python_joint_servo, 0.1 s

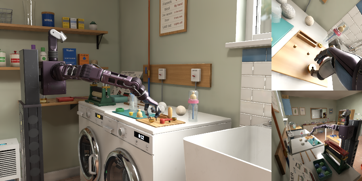R joints 104 83 -125 49 124 -42 -32, 420 -655 890, 0 0 -100, 97 -26 0, 27, tips 14 24 103, 19 64 105, 5 63 104, -8 34 55, -18 33 49. Torso joints 618. Base. Camera -329 -1773 1157, 50 86 -9, 86 -50 0
arm.servo_j([1.822, 1.442, -2.188, 0.851, 2.170, -0.737, -0.554])
arm.gripper.move(0.027)
arm.move_thumb(0.014, 0.024, 0.103)
arm.move_index(0.019, 0.064, 0.105)
arm.move_middle(0.005, 0.063, 0.104)
arm.move_ring(-0.008, 0.034, 0.055)
arm.move_little(-0.018, 0.033, 0.049)
torso.move(0.618)
base.move(0.000, 0.000, 0.000)

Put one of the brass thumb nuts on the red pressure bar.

arm.servo_j([1.759, 1.427, -2.184, 0.836, 2.239, -0.700, -0.592])
arm.gripper.move(0.046)
arm.move_thumb(0.013, 0.010, 0.105)
arm.move_index(0.020, 0.069, 0.106)
arm.move_middle(0.005, 0.068, 0.105)
arm.move_ring(-0.008, 0.034, 0.056)
arm.move_little(-0.018, 0.033, 0.050)
base.move(0.000, 0.000, -0.001)
